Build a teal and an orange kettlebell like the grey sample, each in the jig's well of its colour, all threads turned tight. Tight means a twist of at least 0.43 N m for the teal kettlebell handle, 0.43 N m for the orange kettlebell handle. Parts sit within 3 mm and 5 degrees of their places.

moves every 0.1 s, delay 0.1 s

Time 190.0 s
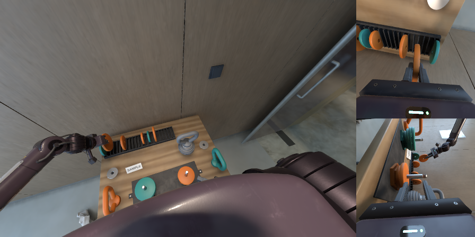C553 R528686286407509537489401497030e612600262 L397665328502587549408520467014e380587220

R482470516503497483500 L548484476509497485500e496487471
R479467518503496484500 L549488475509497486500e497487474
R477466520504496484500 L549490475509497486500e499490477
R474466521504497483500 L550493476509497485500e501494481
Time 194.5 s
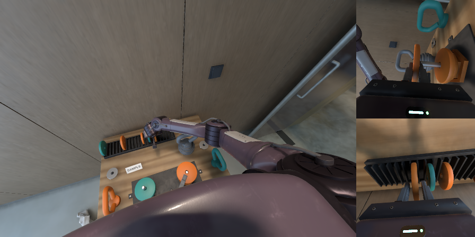C553 R459690358488591540404500471030e540603308 L512680287542499591500600501014e438623193

L501522499501500499500
R501498499 L501522499
L501516499501500499516
L500507499501500500500
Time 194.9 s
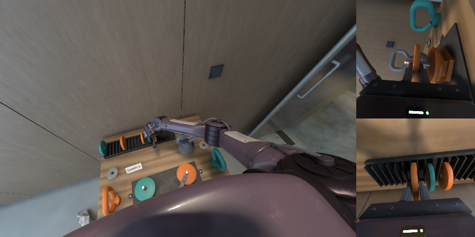C553 R459690358488591540404500471014e540603308 L512689287542499591501600501031e445625197

hold
hold
R501492499 L497501493
R501480499 L492501483
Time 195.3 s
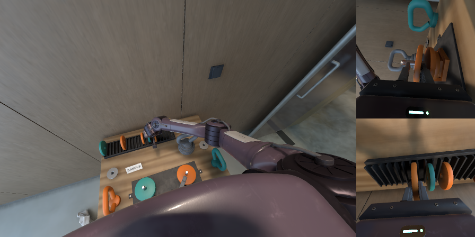C553 R459690358488591540404500471014e541603308 L512690287542499591500600501030e445625197

R499467500 L488501473
R499460499502501501500e509493508 L485502466
R501459493502501505500 L488498470500500500500
R505459488501502512500 L490498478499501503500
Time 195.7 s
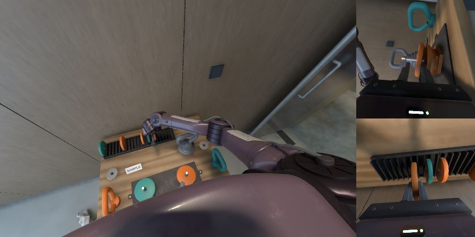C553 R460676357486591539404497471014e547601310 L507690275542499591500600501030e441622189

R511461480499503516500 L486494490497501507500e473493493
R516465476499503517500 L477488498494502511500
R519471472499503517500 L469482503492502514500
R521475468499503517500e554499486 L464477506492503515500
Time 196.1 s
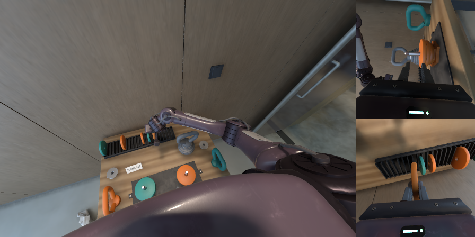C553 R465664348469587538406477475014e567604307 L499686273543511589487599494030e423616186

R523477465499503517500e556493484 L461475507492503515500
R525479463498503517500e556489480 L460474510492503515500
R527481464498503517500e556484476 L459475513492503515500
R529482465499503517500e554478473 L460476516493503515500
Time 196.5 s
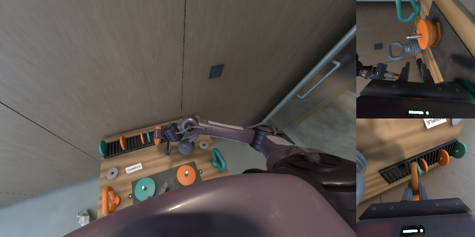C553 R477655332447576538415451481014e593600298 L479674279542535584461590481030e401603187

R530484466499503517500 L460479519492503515500
R531485467498503517500 L461482521492503516500
R531486469498504517500 L461485524492503516500
R531488470499504517500 L461489527492503515500
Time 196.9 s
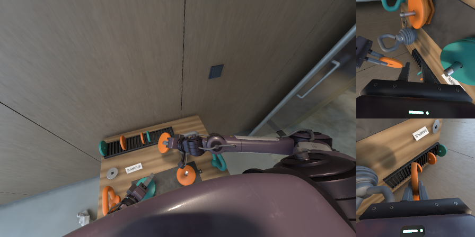C553 R489651319434564538427433486014e613587285 L463667287536552577442578474030e387591192

R532491472499504517500 L462492530492503515500
R532495474499504517500 L463495532491503515500
R531501474499504517500 L462498533491503515500
R530507474499504517500 L461500534491503515500
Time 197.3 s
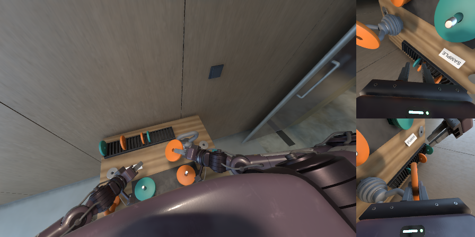C553 R505649305421545542448415492014e622575277 L444664303524571567423556468030e382587201

R527512474499504517500 L461501534491504515500
R524517474499504517500 L461502532491504515500e501512533
R522522475499504517500 L461505531490504515500e503513536
R519526477499503517500 L461507531490504515500
